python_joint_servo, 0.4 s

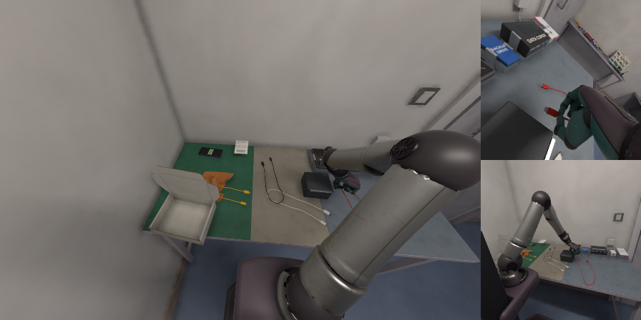R joints 38 36 24 103 111 -55 -64, 476 -267 88, -5 -3 -100, 3 -100 3, 0, tips 17 37 106, 20 52 108, 6 43 71, -10 40 64, -22 39 58. Torso joints 663. Base. Camera 22 161 728, 68 7 -73, 10 -100 0
arm.servo_j([0.669, 0.629, 0.411, 1.802, 1.930, -0.958, -1.119])
arm.gripper.move(0.000)
arm.move_thumb(0.017, 0.037, 0.106)
arm.move_index(0.020, 0.052, 0.108)
arm.move_middle(0.006, 0.043, 0.071)
arm.move_ring(-0.010, 0.040, 0.064)
arm.move_little(-0.022, 0.039, 0.058)
torso.move(0.663)
base.move(0.000, 0.000, 0.000)

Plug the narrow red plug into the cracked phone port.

arm.servo_j([0.637, 0.631, 0.420, 1.794, 1.975, -1.022, -1.076])
arm.move_thumb(0.018, 0.041, 0.105)
arm.move_index(0.020, 0.048, 0.106)
arm.move_little(-0.021, 0.039, 0.058)
